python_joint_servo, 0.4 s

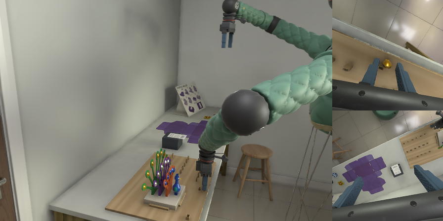R joints 114 42 -90 116 -67 97 -105, 633 -107 663, 0 0 -100, 0 100 0, 110. L joints 69 64 -111 117 59 -61 86, 546 345 45, 0 0 -100, -38 93 0, 36. Torso joints 858. Camera 198 1366 688, 46 -84 -26, -87 -49 3
right.servo_j([1.997, 0.735, -1.572, 2.018, -1.167, 1.686, -1.834])
right.gripper.move(0.110)
left.servo_j([1.202, 1.109, -1.934, 2.050, 1.036, -1.059, 1.506])
left.gripper.move(0.036)
torso.move(0.858)

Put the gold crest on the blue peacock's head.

left.servo_j([1.195, 1.105, -1.934, 2.044, 1.031, -1.054, 1.508])
